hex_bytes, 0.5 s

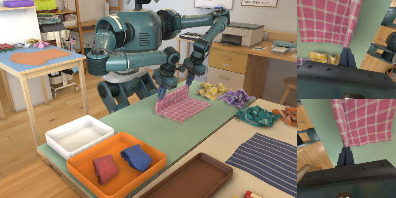R 51 480 1055, -19 96 19, 69 27 -67, 2. L 205 478 1217, -20 96 19, -69 -27 66, 2. Base. Camera 565, 0 42 91, 100 1 0

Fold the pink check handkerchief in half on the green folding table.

8059AF7809A6803801FF780265A77766C813806FFF800800800
